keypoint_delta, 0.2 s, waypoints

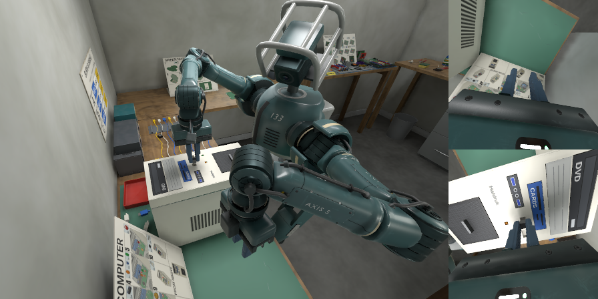R -89 452 549, 0 100 0, -94 0 -35, 12. L 46 433 246, 0 100 0, 50 0 -87, 27. Base. Camera 759, 1 60 80, 100 -2 0

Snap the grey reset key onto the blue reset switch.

R500519500495499497506499502 L501500500499500500498500500 B500500500
